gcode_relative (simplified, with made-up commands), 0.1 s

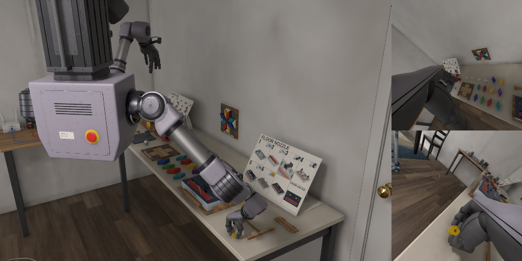R 256 -476 14, 0 1 -100, 64 77 1, 19, tips 15 27 124, 22 62 125, 5 62 125, -11 41 64, -27 38 57. L 643 -31 668, 0 0 -100, -100 0 0, 96, tips 15 12 123, 26 -105 124, 5 -106 125, -16 -106 122, -40 -102 103. Base. Camera -1005 -566 967, 92 18 -35, 19 -98 -2

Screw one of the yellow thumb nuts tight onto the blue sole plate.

T1 G91 G1 X0.0 Y0.0 Z0.0 A0.0 B0.0 C0.0 S4.2
T1 M100 (thumb) -0.5 -2.0 1.3
T1 M100 (little) -0.1 0.0 -1.6
